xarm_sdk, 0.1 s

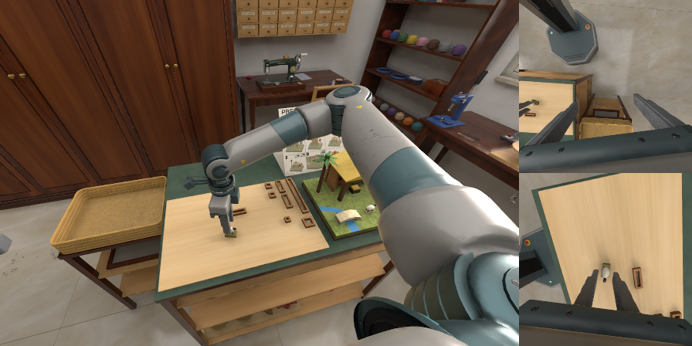R 525 -125 874, 0 0 -100, 85 -52 0, 33. L 462 318 1150, 0 0 -100, 0 100 0, 128. Base. Head -27 41. Camera 130 -37 1447, 67 -34 -66, -45 -89 0
right.set_servo_cartesian([525.3, -125.1, 874.3, -180.0, 0.3, 58.7])
right.set_gripper_position(221)
left.set_servo_cartesian([462.2, 318.4, 1149.6, -179.9, -0.1, -179.9])
left.set_gripper_position(850)
base.move(0.0, 0.0, 0.0)
head.move(-27.0, 41.5)

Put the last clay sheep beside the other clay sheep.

right.set_servo_cartesian([525.5, -126.3, 853.2, -180.0, 0.3, 58.8])
left.set_servo_cartesian([462.1, 318.2, 1149.6, -180.0, -0.2, -179.9])
base.move(-0.2, 0.0, 0.0)
